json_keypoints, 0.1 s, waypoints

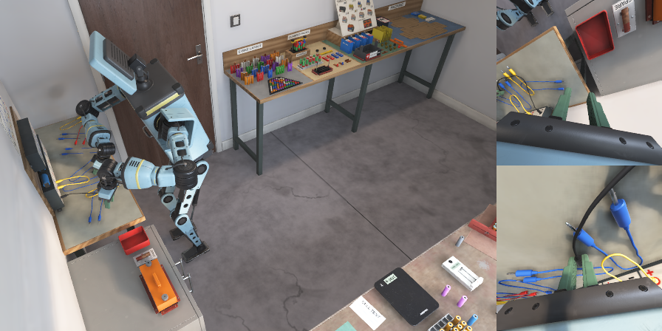R 415 -128 17, 44 -34 -83, 60 80 -1, 12. L 417 377 233, 20 -16 -97, 61 79 0, 30. Base. Camera 435 1616 1432, -37 -63 -68, -85 52 -2
{"right": {"points": [361.4, -86.4, 116.1, 405.1, -140.4, 16.9, 424.2, -115.2, 16.7]}, "left": {"points": [392.2, 395.9, 349.0, 432.0, 396.4, 233.0, 401.4, 356.7, 233.2]}, "base": [0.0, 0.0, 0.000]}

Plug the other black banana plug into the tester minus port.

{"right": {"points": [362.8, -86.1, 143.1, 410.0, -135.4, 43.9, 422.0, -119.5, 43.7]}, "left": {"points": [392.3, 396.0, 348.6, 432.1, 396.5, 232.6, 401.5, 356.8, 232.8]}, "base": [0.0, -0.4, 0.001]}
